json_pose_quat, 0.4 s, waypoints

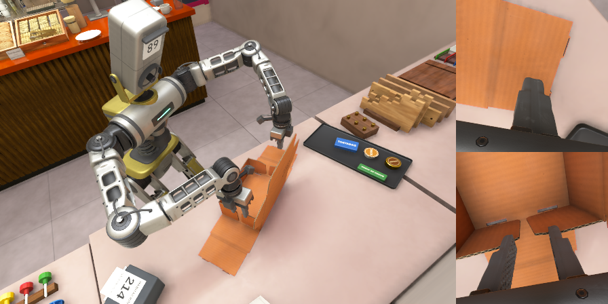R 468 -132 88, 11 1 -99, 99 -3 11, 37. L 473 237 57, 0 0 -100, 2 100 0, 0. Base. Camera 717 -488 829, -41 56 -72, 87 48 -12
{"right": {"position": [0.468, -0.132, 0.088], "rotation": [0.035, 0.716, 0.695, 0.044], "gripper": 0.037}, "left": {"position": [0.473, 0.237, 0.057], "rotation": [0.001, 0.012, 1.000, -0.001], "gripper": 0.000}, "base": [0.000, 0.000, 0.000]}

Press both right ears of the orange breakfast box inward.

{"right": {"position": [0.467, -0.133, 0.071], "rotation": [0.028, 0.716, 0.696, 0.032], "gripper": 0.038}, "left": {"position": [0.476, 0.292, 0.026]}}
